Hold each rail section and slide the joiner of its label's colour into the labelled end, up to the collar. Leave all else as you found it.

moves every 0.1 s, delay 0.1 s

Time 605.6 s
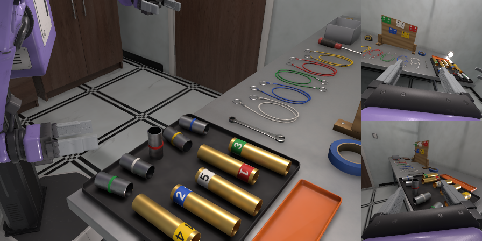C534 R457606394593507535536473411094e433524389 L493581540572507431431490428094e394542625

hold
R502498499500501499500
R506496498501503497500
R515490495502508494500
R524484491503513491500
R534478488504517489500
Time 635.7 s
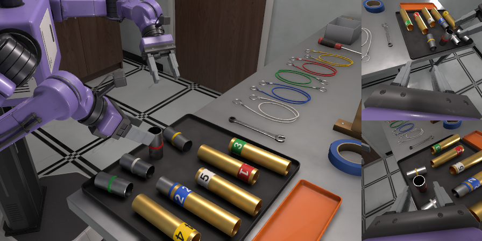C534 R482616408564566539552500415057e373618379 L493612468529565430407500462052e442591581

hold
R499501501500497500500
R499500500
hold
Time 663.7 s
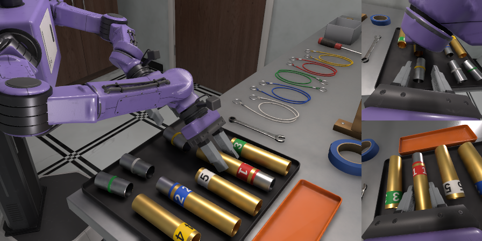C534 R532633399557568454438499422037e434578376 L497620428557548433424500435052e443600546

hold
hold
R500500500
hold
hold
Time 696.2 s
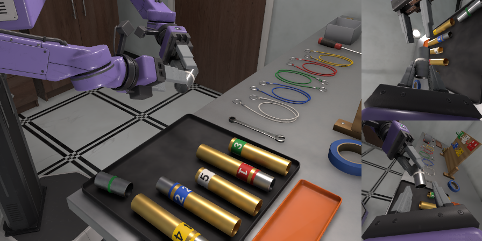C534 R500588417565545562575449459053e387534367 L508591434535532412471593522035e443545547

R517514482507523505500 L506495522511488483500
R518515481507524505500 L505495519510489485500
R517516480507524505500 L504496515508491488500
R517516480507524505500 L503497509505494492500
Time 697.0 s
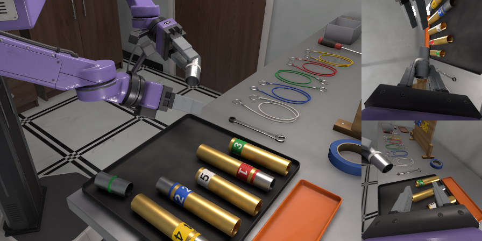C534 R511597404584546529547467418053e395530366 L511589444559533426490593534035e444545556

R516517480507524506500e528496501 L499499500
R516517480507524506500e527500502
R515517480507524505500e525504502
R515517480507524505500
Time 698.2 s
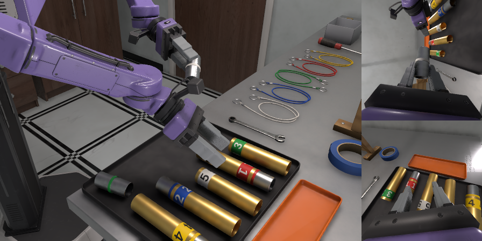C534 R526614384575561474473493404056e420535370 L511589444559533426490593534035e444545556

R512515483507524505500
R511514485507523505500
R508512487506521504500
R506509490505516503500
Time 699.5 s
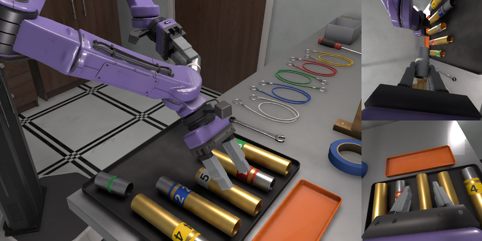C534 R532622375553572456435500424056e435540376 L511589444559533426490593534035e444545556

R503518496
R504523496
R503524496e507513507
R502520498500500499500
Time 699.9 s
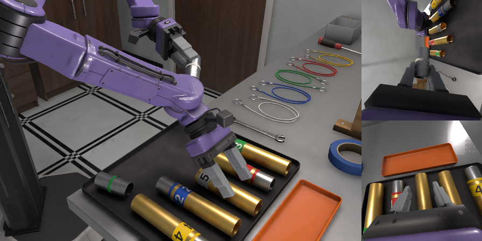C534 R534628374552572455435499424056e438543379 L511589444559533426490593534035e444545556

R501514498
hold
hold
hold
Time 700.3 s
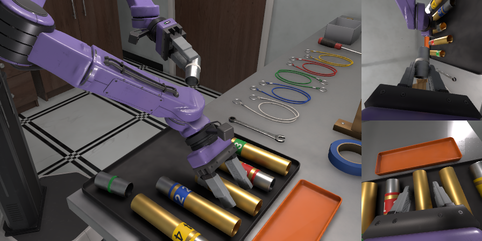C534 R534633373553572455435500424056e439545380 L511589444559533426490593534035e444545556

R500500500
R500500500500500500460
R500500500500500500460
R500500500500500500460
R500500500500500500490
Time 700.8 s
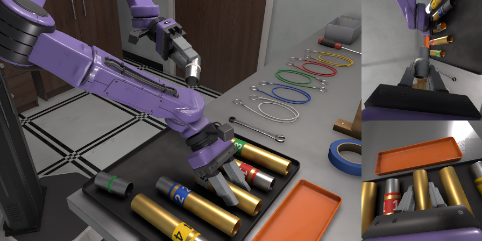C534 R534633373553572455435500424037e439545380 L511589444559533426490593534035e444545556

R500500500500500500490
R500500500500500500490
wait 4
R500494500
R499488501
R499475501500501500500
R498466502501502499500
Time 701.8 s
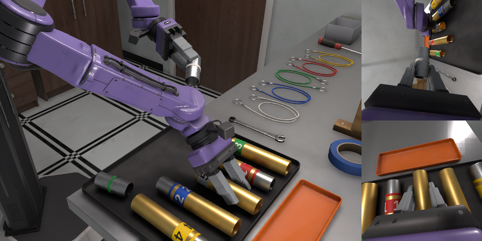C534 R534631373553572455435500424037e438545380 L511589444559533426490593534035e444545556

R497463505503505497500
R493468508505509494500
R489476513508514492500
R486482516510517490500
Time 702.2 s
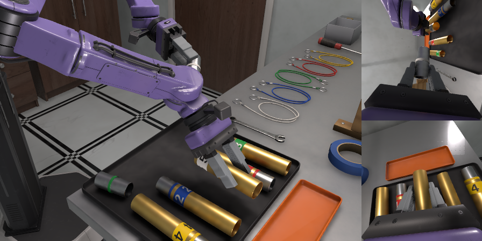C534 R533620375553571454430506428037e435540376 L511589444559533426490593534035e444545556

R484487519511518489500
R483488520511519488500
R482488521511519488500
R482488522512519488500
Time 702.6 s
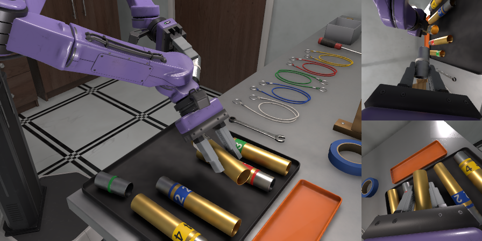C534 R528616381552571452419523446037e432539375 L511589444559533426490593534035e444545556

R482488522512519488500
R482488521511519488500
R482488521511519488500
R482489522511519488500
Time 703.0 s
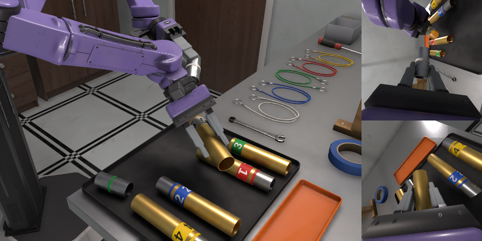C534 R522612388551570450414541469037e430538374 L511589444559533426490593534035e444545556

R482489522512519488500
R481489522512519489500
R481488521512519489500
R481489521511519489500
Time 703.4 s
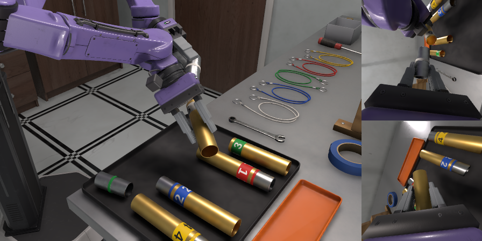C534 R516608395550570449417555495037e429537373 L511589444559533426490593534035e444545556

R483489520511519488500
R484490519511518489500
R487491515509516490500
R490494512507513492500
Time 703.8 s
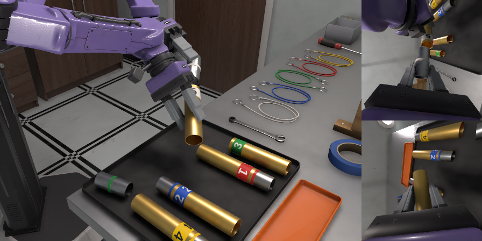C534 R510605401548570447426565520037e429537373 L511589444559533426490593534035e444545556

R494496507505508495500
hold
hold
R499499501
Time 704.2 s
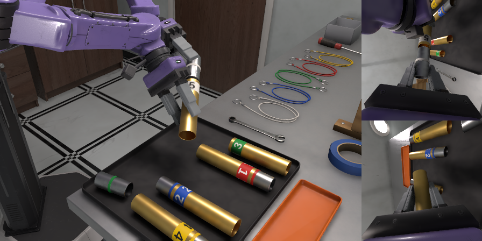C534 R508604404547571447432567530037e430537373 L511589444559533426490593534035e444545556

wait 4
L500500498
L500501496
L499501494
L499502493
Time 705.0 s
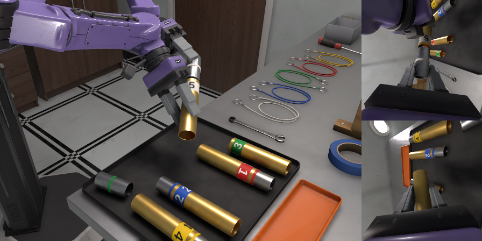C534 R508604404547571447432567530037e430537373 L511590443559533426490593534035e444545556

L499502494
L499502494
L498502493
L498502493
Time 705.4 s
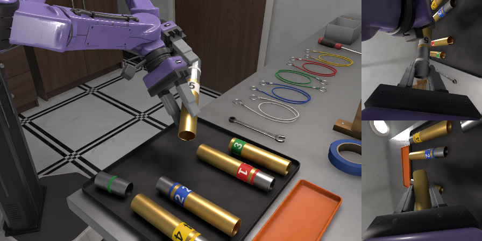C534 R508604404547571447432567530037e430537373 L511590441559533426490593534035e443546553

L499502493
L499502493
L499502493
L499501494
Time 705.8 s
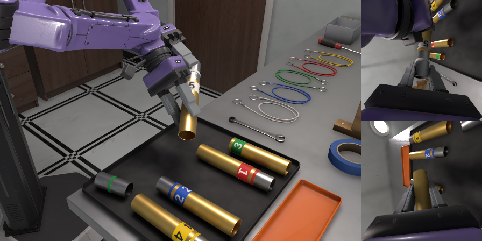C534 R508604404547571447432567530037e430537373 L511591438559533426490593534035e443547551

L499501494
L499501494
L499502493
L499502493
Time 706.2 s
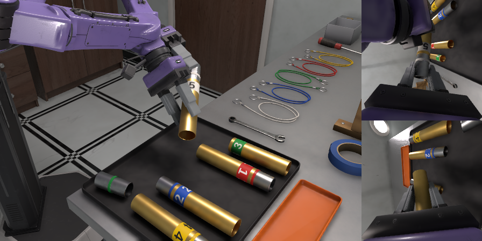C534 R508604404547571447432567530037e430537373 L510592436559533426490593534035e442547547

L499502493
L499502494
L499502494
L499501494
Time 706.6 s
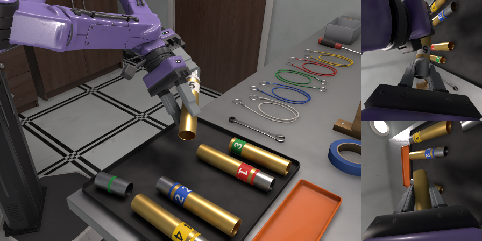C534 R508604404547571447432567530037e430537373 L510593434559533426490593534035e442548545

L499501496
hold
hold
hold
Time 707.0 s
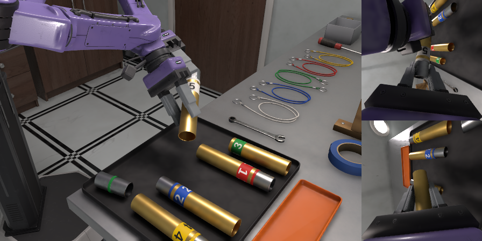C534 R508604403547571447432567530037e430537373 L510593433559533426490593534035e441549544

L499500498500500500517
hold
hold
hold
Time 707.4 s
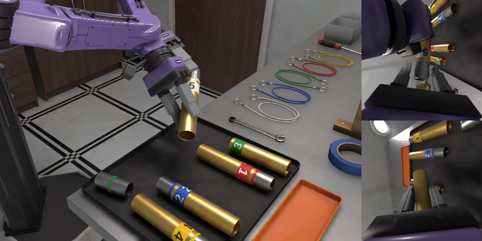C534 R508604404547570447432567529037e430537373 L510593432559533426490593534052e441549543

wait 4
L499499501
R500499500500500500500 L496498505
R501499499499498501500 L493495509
R503501497497495503500 L487492517499501501500
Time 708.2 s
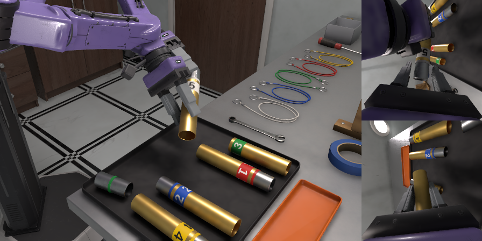C534 R508604404547570447432567529037e430537374 L510593433559533426490593534052e442548545

R506503494495491505500 L483489522498502503500
R510506489493487508500 L484490522496505507500
R513507485491484510500 L489491518493508510504
R515509482490482511500 L495493512491511514500
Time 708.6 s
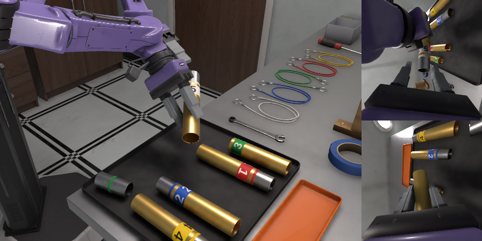C534 R510605402547570447426565520037e430537373 L505591438556534425487594533052e443546554

R516510480489481511500 L499495508489513516500
R516510479489481511500 L501496505489513517500
R516510480489480511500 L501496504489512516500
R517510480489481512500 L500496503492510512500
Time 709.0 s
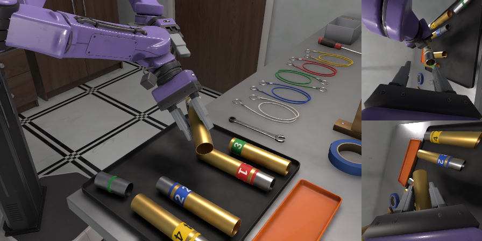C534 R515609395549570448417555495037e430537373 L504589442540533415475594524056e444544559

R516510480489481512500 L500497503495507508500
R517510481489481512500 L500498502497504504500
R516510481490481511500
R516510481490481511500
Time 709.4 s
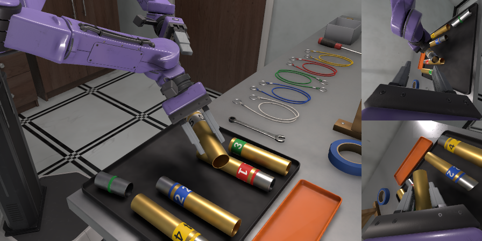C534 R521613388551570450414541470037e430537374 L504588442528530409467592520056e444542558

R516510481489481511500
R516510480489481512500
R517510480489481512500
R516510481489481512500e506506504
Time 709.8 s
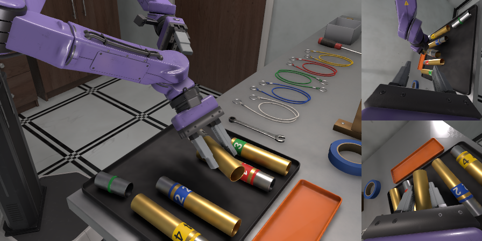C534 R527617382553570452419524447037e432538375 L505588443528530409466592520056e444543558

R514509483490481511500
R511510486491484510500
R508511490493488507500
R504517495496492505500
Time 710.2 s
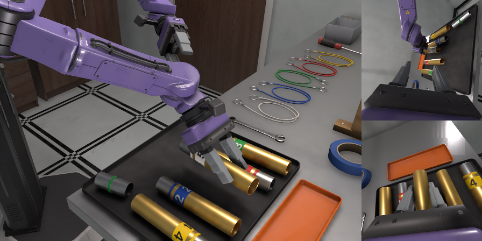C534 R532620375553571454430506428037e434540376 L505588443528530409466592520056e444543558

R501522498
R500525500
R499525501
R499520500
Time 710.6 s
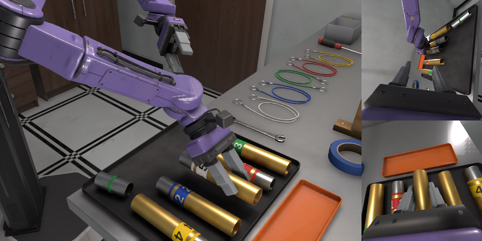C534 R534627374553572456435501424037e436542378 L505588443528530409466592520056e444543558

R499514501500500500500
hold
R499503501500500500518
hold
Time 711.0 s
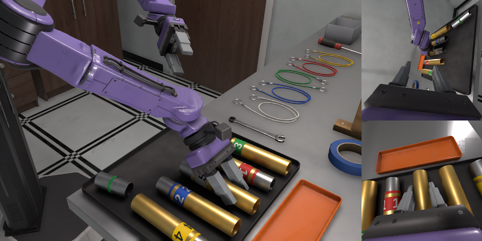C534 R534633374553572455435501424037e438544380 L505588443528530409466592520056e444543558

hold
hold
hold
hold
R500494500
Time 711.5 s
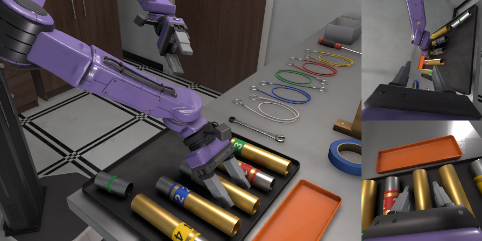C534 R533634374553572455435501424055e439545380 L505588443528530409466592520056e444543558

R499488500
R498477500
R495470501
R487471502499499500500
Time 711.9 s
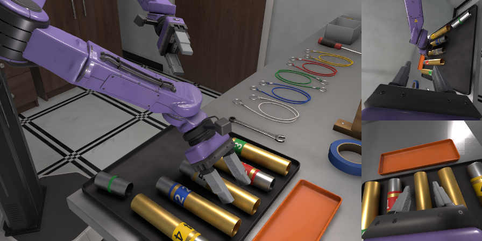C534 R533629374553572455435501424055e437543379 L505588443528530409466592520056e444543558

R476477504499497499500
R460487507499495499500
R447494508499494498500
R438498510498494498500
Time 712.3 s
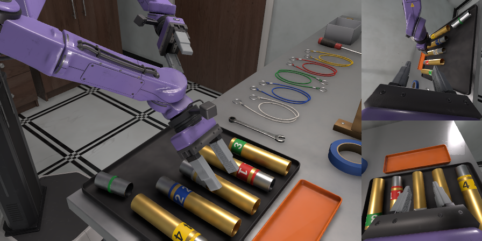C534 R524622375556571457438500421055e429538373 L505588443528530409466592520056e444543558

R433500510498494497497
R432500511498494498500
R431500512499493498497e453479492
R431500512499493498500e457477495
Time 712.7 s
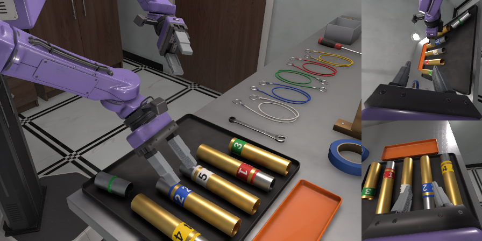C534 R500621379561568460445500417049e410532367 L504588443528530409466592520056e444543558

R431500511498493498500
R431500511498493497500
R432500511498493498500
R438500511499494498500
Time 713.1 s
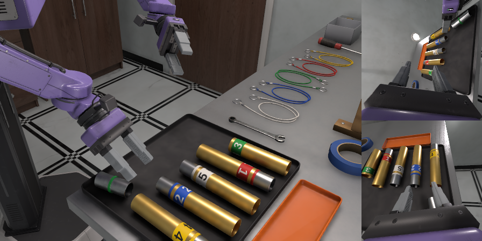C534 R477621383566565463452500412049e396524366 L504588443528530409466592520056e444543558

R447500510499494498497
R461501507
R475501504499497499500 L500500500
R487501502
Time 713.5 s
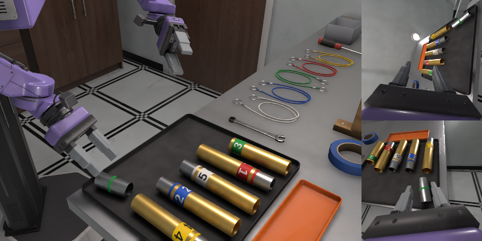C534 R463621385569564466456500410046e389520367 L504588443528530409466592520056e444543558

R495500501500499500500
hold
R499500500
hold
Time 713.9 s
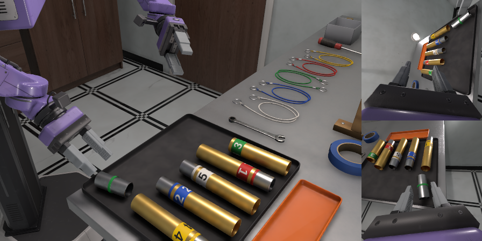C534 R461621386570564467457500410046e387519368 L504588443528530409466592520056e444543558

hold
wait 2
R501503500e506501499
R502506500e510503498
R503513499
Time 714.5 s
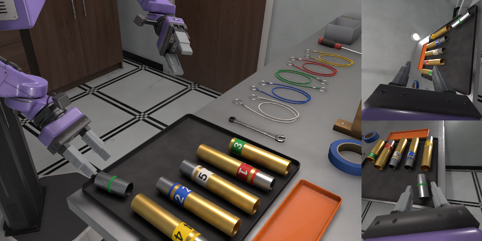C534 R461622385570564467457500410046e387519368 L504588443528530409466592520056e444543558

R504519498
R504523498
R504524498
R504520499
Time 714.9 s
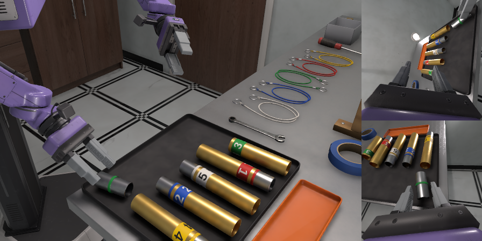C534 R462628385570564467457500410046e393522367 L504588443528530409466592520056e444543558

R503514499
R501508500
hold
hold
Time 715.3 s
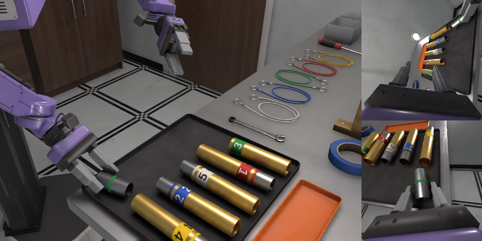C534 R463633384570564467457500410046e398526366 L504588443528530409466592520056e444543558

R500500500
R500500500500500500460
R500499500500500500460
R500499500500500500460
R500499500500500500490
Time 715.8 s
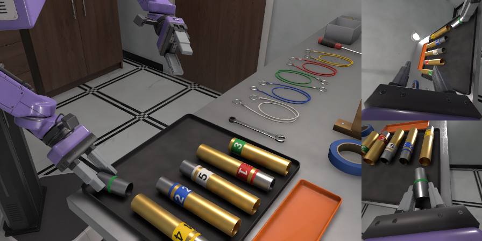C534 R463633384570564467457500410035e398527366 L504588443528530409466592520056e444543558

R500500500500500500490
R500500501500500500490
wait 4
R500494500 L500499501
R500487501 L501499502
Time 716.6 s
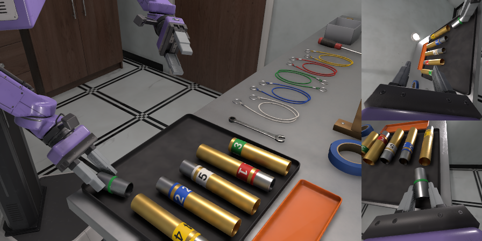C534 R463633385570564467457500410035e398527366 L504588443528530409466592520056e444543558

R501475501500499499500 L501498502
R502466503499498499500
R509461508497494498500
R517462514495489498500e482482505
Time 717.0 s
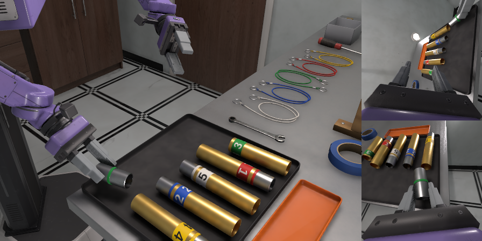C534 R463625385570564468459500409035e392523367 L505588443528530409466592520056e444542558

R528465523494483496500e493488503
R537469530493480496500
R543470535492478495500
R545470537491477495500
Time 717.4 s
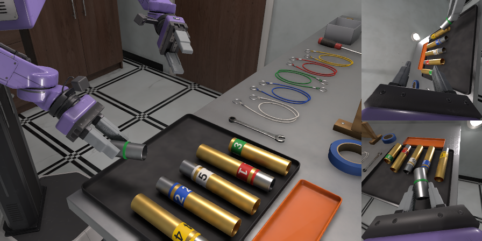C534 R473613393577559477476494403035e388518368 L505588443528530409466592520056e444542558

R545470539491476495500
R545469540491476495500
R545469540492476495500
R544470539492477495500
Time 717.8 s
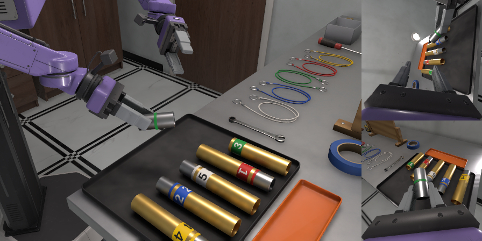C534 R488604405584553494502485401035e392520367 L505588443528530409466592520056e444542558

R542471538492477495500e522504499
R539473536491477495500
R532478530491476495500
R524483524492476495500
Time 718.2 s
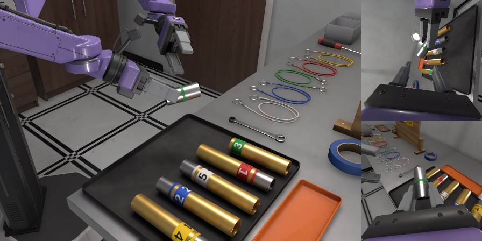C534 R502595418586549512527474407035e399522367 L505588443528530409466592520056e444542558

R513489515492477495500
R505494510492477495500
R500497505491477495500
R498499504491477496500
